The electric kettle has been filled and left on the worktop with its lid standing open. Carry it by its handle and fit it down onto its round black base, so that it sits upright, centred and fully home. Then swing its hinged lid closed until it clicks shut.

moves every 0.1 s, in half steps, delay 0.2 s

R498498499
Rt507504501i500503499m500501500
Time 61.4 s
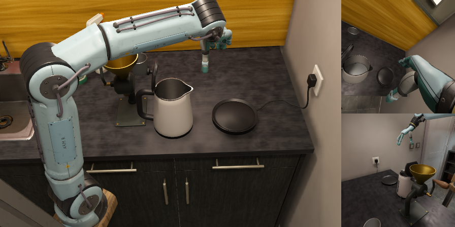C548 R519669458500600500531500595096t515488623i521606624m504606625r487607622l472604602e430619386

Rt537527501i501509496m500509499r500504499
Rt558557487i503525486m500522495r499513495l497504497
Rt549581467i505530479m500538483r497528485l494509493
Rt509586453i504527478m500535479r496531480l490516486
Rt485560464i503516485r496521484l491516485
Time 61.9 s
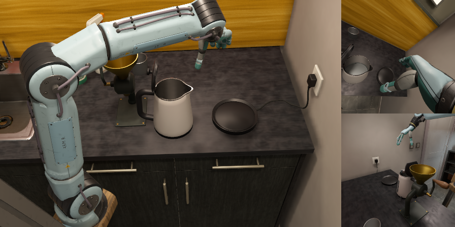C548 R519669458500600500531500595088t553513623i522615620m504617624r487612620l471605602e430619386

Rt481531481i501505495l495508492
Rt493510491i500499500m501501499l498503497
Rt496502500i499480512m501489509r500496504l499502497
Rt501498502i498458511m501464516r502477513l501491505
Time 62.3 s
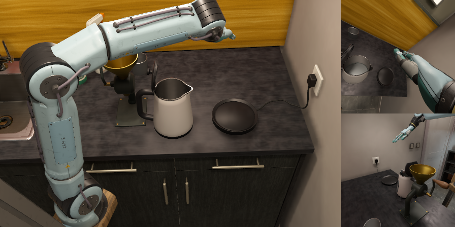C548 R519669458500600500531500595032t563599577i526641600m504652604r483642601l462619590e430619386

Rt503495505i497450501m500444510r503453513l504471510
Rt505496502i498463493m500449497r503450503l506456504
Rt504497501m500471492r502464494l505464496
Ri500494497
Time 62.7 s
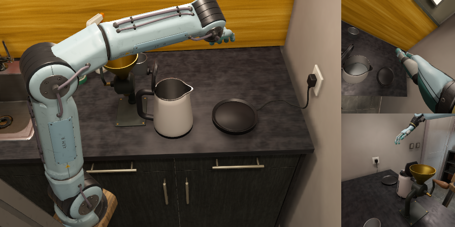C548 R519669458500600500531500595000t561599578i524598613m505614620r484617614l463606598e430619386

Rt500499501m500497498r501493496
Rr500497497l500497497
Rr500498498
hold
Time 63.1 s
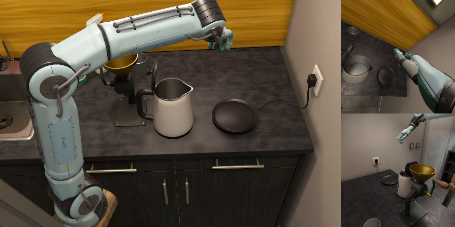C548 R519669458500600500531500595000t564596579i523580605m505585611r487580607l468571594e430619386

Rl500500499e500488500
R498500499e502480499
Re501470498
Re501468498
Re502464499
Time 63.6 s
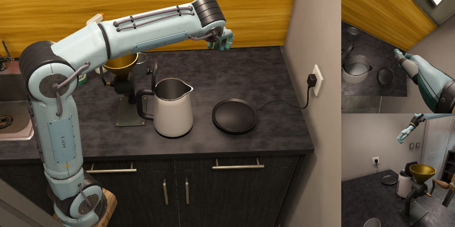C548 R519669458500600500531500595000t564596579i523580605m505585611r487579606l468569591e430617386

Re504460499
Re504456501
Re506454500
Re506452500
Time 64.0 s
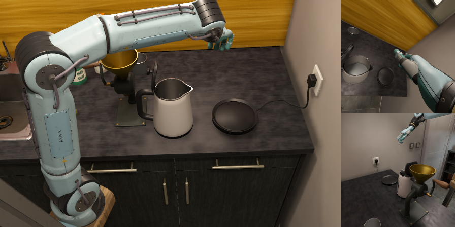C548 R519669458500600500531500595000t564596579i523580605m505585611r487579606l468569591e430611386

Re507452502
Re507452504
Re509452503
Re509452503
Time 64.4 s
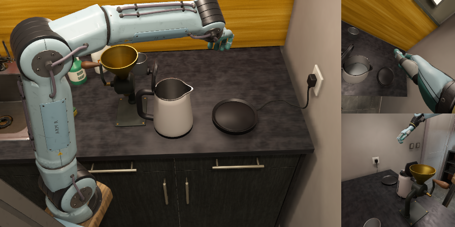C548 R519669458500600500531500595000t564596579i523580605m505585611r487579606l468569591e431603386

R499498498e509452503
Re510454505
Re510460505
R498498499e507466504
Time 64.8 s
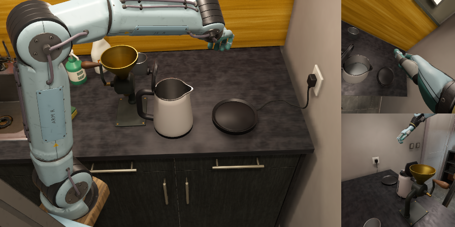C548 R519669458500600500531500595000t564596579i523580605m505585611r487579606l468569591e433594387

Re507472502
R498496499
Re502484501
hold
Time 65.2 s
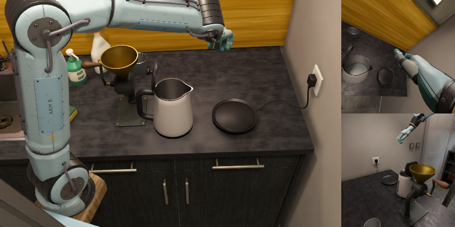C548 R519669458500600500531500595000t564596579i523580605m505585611r487579606l468569591e434588387

hold
hold
hold
hold
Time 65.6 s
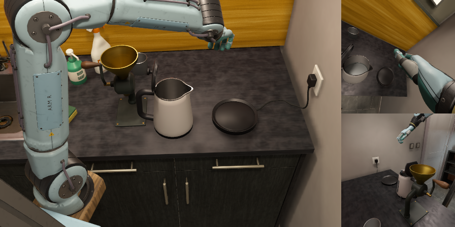C548 R519669458500600500532500595000t564596579i523580605m505585611r487579606l468569591e435586388

R497502505500504500500
R498510515501508502500
R499524532499518502500
R501536546501526502500
R500542563504534501500
R496544572510538497500
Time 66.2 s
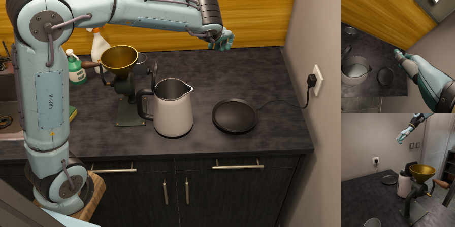C548 R519671460499600500536501593000t564596579i523580605m505585611r487579606l468569591e435586389

R492540578514540492500
R488532574517538487500
R482526568520538484500
R480518560524536483500
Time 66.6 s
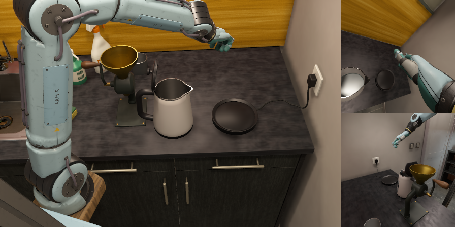C548 R519679472500600504556496583000t564596579i523580605m505585611r487579606l468569591e436588395

R473512552526534482500
R471506542526534482500
R466504533526534482500
R463502523526534482500
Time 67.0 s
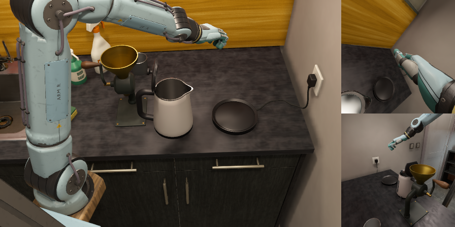C548 R517683484512598516572480567000t564596579i523580605m505585611r487579606l468569591e434588400

R460502512526534482500
R454502501525534484500
R452502491525536484500
R449502482525536484500
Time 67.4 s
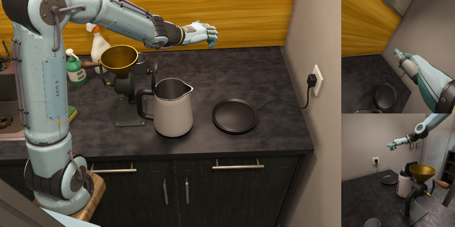C548 R512684490527592528580463546000t564596579i523580605m505585611r487579606l468569591e429588402

R444504473525536484500
R440506466525536486500
R436506460526536488500
R435508455526534488500
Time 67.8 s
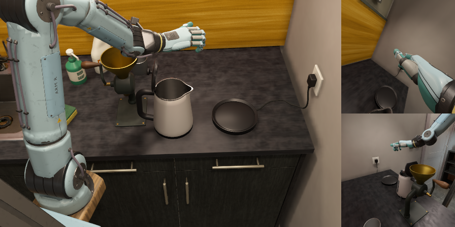C548 R503684488542584534584450521000t564596579i523580605m505585611r487579606l468569591e425588404

R431510449526534488500
R428512448528532488500
R427514449531530487500
R425516449533528486500
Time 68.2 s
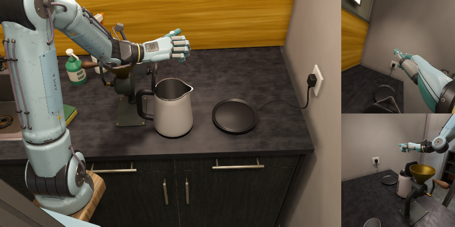C548 R492685480556575536581442494000t564596579i523580605m505585611r487579606l468569591e421589406

R424518454536524487500
R427520459538520489500
R430524466540516488500
R434526474541512490500
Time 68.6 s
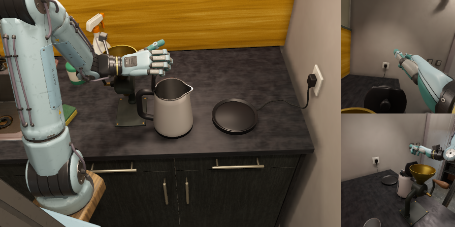C548 R479687472568562539573439469000t564596579i523580605m505585611r487579606l468569591e416591413

R436532481543508491500
R442536486544504493500
R446542493544502493500e466550577
R451544496544498493500
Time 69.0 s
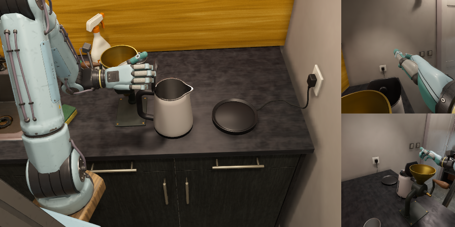C548 R468691467575546547566445449000t564596579i523580605m505585611r487579606l468569591e410596423

R454550501544496495500
R459554504544492495500
R465562508544490495500
R471568508544488495500
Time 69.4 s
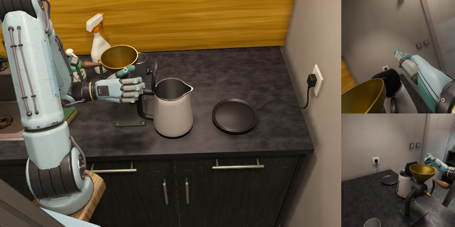C548 R459699467576528558564458436000t564596579i523580605m505585611r487579606l468569591e403606437

R476576511543486496500
R483580511543482496500
R491588513538478495500
R498592513535476492500
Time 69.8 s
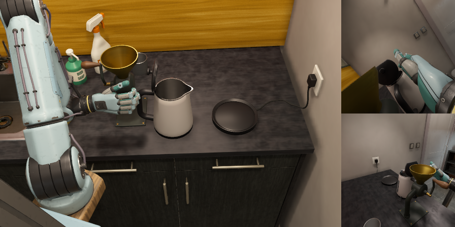C548 R453710469573508568568474431000t564596579i523580605m505585611r487579606l468569591e395622452

R503588512529474492500
R507580510524474491500
R508560506517480493500
R507540504511486495500e478572519
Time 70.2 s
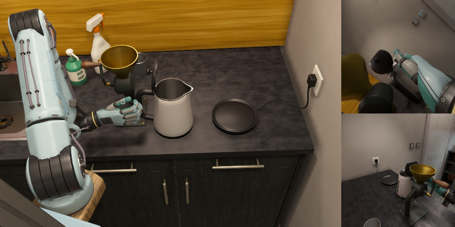C548 R451725472562489577576486437000t564596580i523580605m505585611r487579606l468569591e389646466

R504520501e481540506
Re485516500
hold
hold
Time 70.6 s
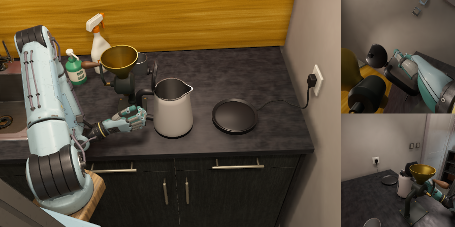C548 R452733473554480582582488444000t564596579i523580605m505585611r487579606l468569591e385661470

hold
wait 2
R499496496
hold
hold
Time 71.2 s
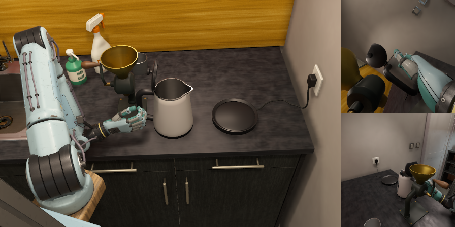C548 R453734473554480582582488444000t564596580i523580605m505585611r487579606l468569591e384661470

hold
R506498505
R510500514
R516500527
R518500534
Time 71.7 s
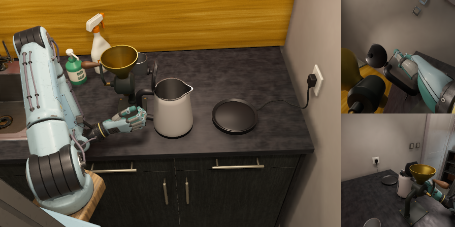C548 R453733473554480582582488444000t564596579i523580605m505585611r487579606l468569591e384661470

R520496540
R519494542
R515490544502500499500
R508490541502500501500
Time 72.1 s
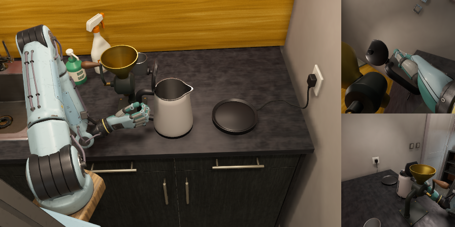C548 R456734479554480582582488444000t564596580i523580605m505585611r487579606l468569591e387660471

R501490539506498505500
R498490534506498507500
R496492528506498507500
R494492521504500505500
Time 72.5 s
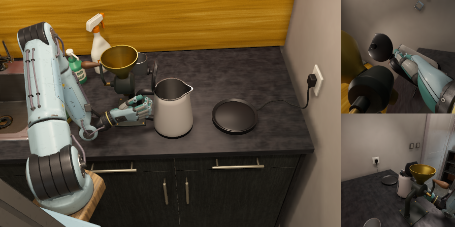C548 R458732487554479582582489444000t564596580i523580605m505585611r487579606l468569591e389657470

R495494512501500504500
hold
hold
Ri500495498m500494498r500495498
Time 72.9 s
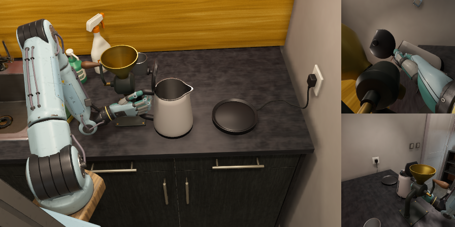C548 R457731491554479581582494444000t564596580i523580605m505585611r487579606l468569591e390654469

Ri499487492m500484492r501486492
Ri499482486m500479485r501480485
Ri500489492m500487491r501488491
Ri500500501m500490490r500490490
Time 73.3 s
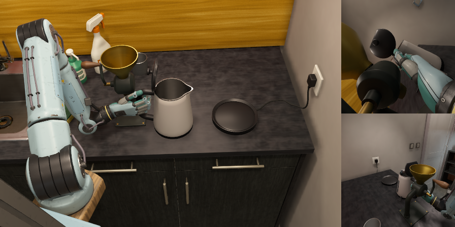C548 R457731492554479582582494444000t564596579i523574602m505577608r487572603l468569591e390654469

Ri500498498m500498498r500499498l501495496
Rt499500500i500497498m500498498r500498498
Rt497501500m500498497r501498498l501495497
Rt496502500i500496497l500496498
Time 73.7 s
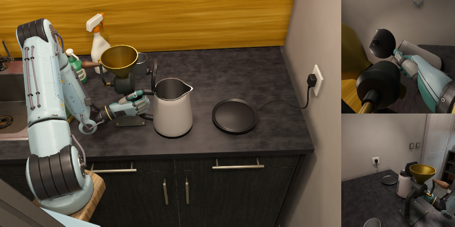C548 R457731492554479582583494444000t564596580i522566596m505561594r487557589l469568590e390654469

Rt495502499i500496496m500497496r500497496l500496498
Rt496502499i500496496m500497496r500498497l500496498
Rt497501499r500498497l501497498
Rt497501499m500498497r500498498
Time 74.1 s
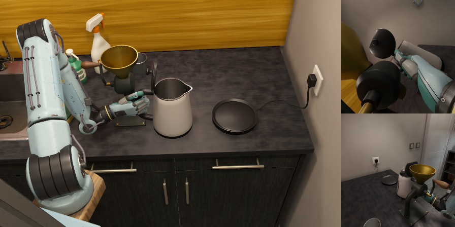C548 R457731492554479582583494444000t560598579i522562593m505559591r488555587l469561586e390654469

Rm500498497r500499498
Rt498501500i500498498r500499498l500499499
Rm500499498
R499498496m500499498r500499499
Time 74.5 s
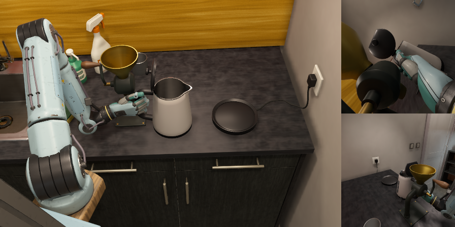C548 R457731492554480582583494444000t556599578i523561592m505556587r488552583l470559584e390654469

R501498489r500499499
R505498480502502499500
R508498462502506499500
R513498446502510499500i500498498m500499498r500499499l500498498
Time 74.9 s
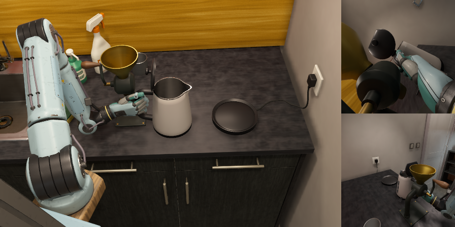C548 R457731491554480582583494444000t555600578i523560592m505555586r488551582l470558583e390654469

R520498434500512500500i500498497m500499498r500499498
R527498429500512500500t501500500i500497496m500499497r500499497l500498498
R534498430501512498500i500497496m500499497r500499497l500498498
R538496430501512498500t500500499i500498496m500499497r500499497l500498498
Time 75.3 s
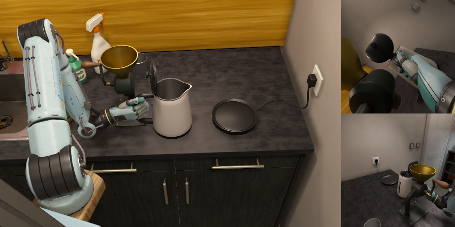C548 R459731484558480579580494440000t555600578i522557590m505553584r488550581l470557582e390654470

R542496436502512499500t499500500i500498497m500499497r500499497
R543494440502510499500t499500500i500498497m500499497r500499497l500499499
R544494445502510499500t499500500i500498497m500499497r500499497
R547496449502510499500i500498497m500499497l501499499
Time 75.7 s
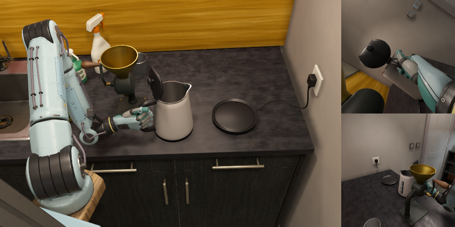C548 R465731472563480575575493435000t555600578i522552585m505550580r488548577l470555579e393656471

R549496454502510499500i500498497m500499497r500499497
R550496458502510499500i500499497m500499497l500499499
R549496463502510499500i500499497m500500497r500500497l500499499
R546496466502510499500i500499497m500500497r500500497e542502508
